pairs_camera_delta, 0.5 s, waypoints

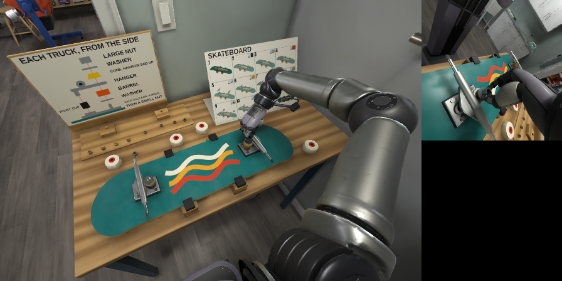R 133 -12 653, -2 64 77, -73 52 -45, 3, tips 13 30 104, 13 53 105, 6 38 53, -8 36 46. Base. Head -25 52. Camera 635, 0 -62 -79

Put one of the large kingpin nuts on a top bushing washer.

position x=+1 y=+4 z=-2 rotation rx=-0.4 ry=+42.7 rz=+54.6 grip=-3 thumb thumb_x=+3 thumb_y=+12 thumb_z=-4 index index_x=+3 index_y=-14 index_z=-5 middle middle_x=+0 middle_y=+0 middle_z=+0 ring ring_x=+0 ring_y=+0 ring_z=+0 | base forward=+0 left=+0 turn_left=+0.0
